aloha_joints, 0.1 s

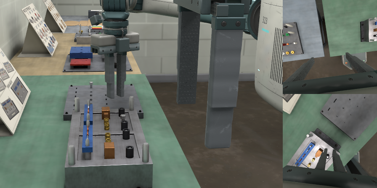R joints 96 40 -88 122 -84 92 -38, 503 -159 102, 0 1 -100, -87 -49 -1, 21. L joints 126 76 -96 108 -72 115 -145, 446 504 278, 0 0 -100, 0 -100 0, 128. Torso joints 665. Base. Camera 570 937 435, -12 -95 -29, -99 12 1
[2.205, 1.334, -1.670, 1.879, -1.255, 2.013, -2.533, 1.00, 1.667, 0.700, -1.539, 2.121, -1.465, 1.603, -0.660, 0.16, 0.665, 0.000, 0.000, 0.000]

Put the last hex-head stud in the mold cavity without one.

[2.203, 1.336, -1.671, 1.879, -1.257, 2.012, -2.535, 1.00, 1.656, 0.857, -1.533, 2.102, -1.472, 1.627, -0.835, 0.16, 0.665, 0.000, 0.000, 0.000]
